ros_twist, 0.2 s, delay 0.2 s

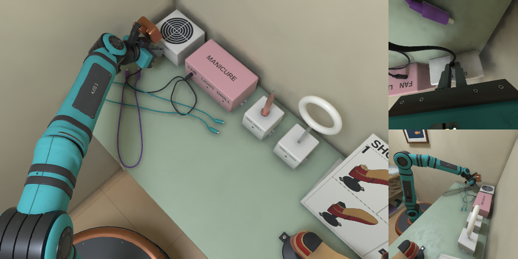R 497 668 899, 67 29 -68, -40 92 0, 11. Camera 369 -20 1844, 14 37 -92, 93 -36 0

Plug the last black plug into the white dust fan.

twist: {linear: {x: 0.014, y: 0.005, z: 0.000}, angular: {x: 0.00, y: 0.00, z: 0.00}}
gripper: {position: 0.000}
